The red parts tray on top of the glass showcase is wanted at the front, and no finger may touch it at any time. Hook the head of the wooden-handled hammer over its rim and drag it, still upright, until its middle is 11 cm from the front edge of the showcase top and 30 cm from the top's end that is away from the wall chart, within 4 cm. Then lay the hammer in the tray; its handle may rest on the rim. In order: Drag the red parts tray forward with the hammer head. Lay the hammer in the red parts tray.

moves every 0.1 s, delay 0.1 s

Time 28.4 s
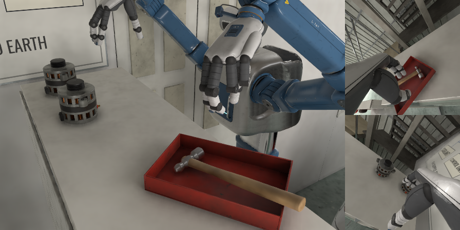C528 R449571535500600500414500450136t521484675i530648677m506649678r482650673l460647646e471556655 L530580420508599486567505574055t521471676i533396678m509395678r486443594l470445585e634589457

hold
L502498503
hold
hold
hold
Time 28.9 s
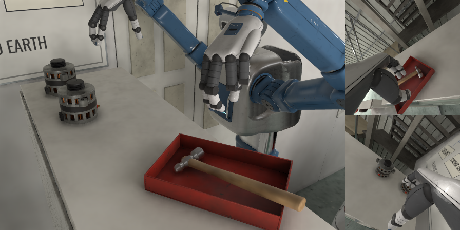C528 R448571535500600500414500450136t521484675i530648677m506649678r482650673l460647646e471556656 L530580420509599487567504574055t521471676i533396678m509395678r486443594l470445585e634589457

hold
hold
L500499503
hold
hold
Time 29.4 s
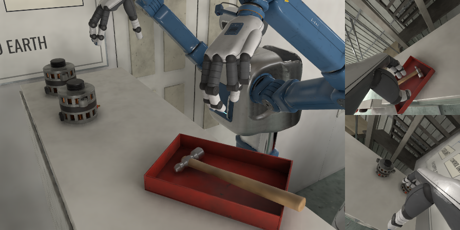C528 R448571535500600500414500450136t521484675i530648677m506649678r482650673l460647646e471556656 L530580420509599487567504574055t521471676i533396678m509395678r486443594l470445585e634589457

hold
hold
hold
hold
hold
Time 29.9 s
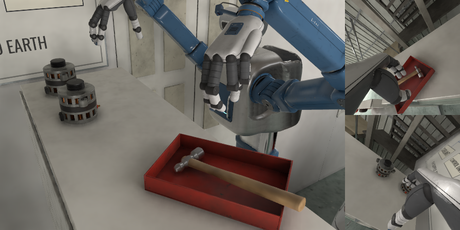C528 R449571535500600500414500450136t521484675i530648677m506649678r482650673l460647646e471556656 L531580420509599487567504574055t521471676i533396678m509395678r486443594l470445585e634589457

hold
hold
hold
hold
hold
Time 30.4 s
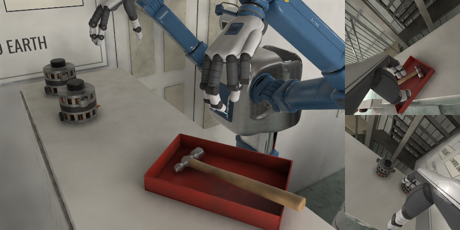C528 R449571535500600500414500450136t521484675i530648677m506649678r482650673l460647646e471556656 L530580420509599487567504574055t521471676i533396678m509395678r486443594l470445585e634589457

done
